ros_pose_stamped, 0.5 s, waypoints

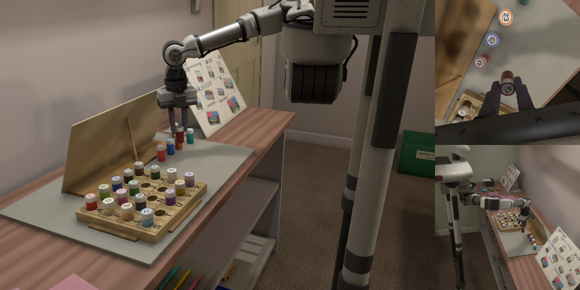R 636 -203 130, 0 -1 -100, -78 -63 1, 25. Base. Camera 188 767 525, 29 -87 -39, -95 -31 -1
pose: {position: {x: 0.6360, y: -0.2027, z: 0.1295}, orientation: {x: 0.902, y: -0.432, z: 0.001, w: 0.007}}
gripper: {position: 0.0251}
base: {forward: 0.0000, left: 0.0000, turn_left: 0.000}

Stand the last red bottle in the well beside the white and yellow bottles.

pose: {position: {x: 0.6015, y: -0.0179, z: 0.1432}, orientation: {x: 0.902, y: -0.432, z: 0.004, w: 0.004}}
gripper: {position: 0.0173}
base: {forward: 0.0000, left: 0.0001, turn_left: 0.000}
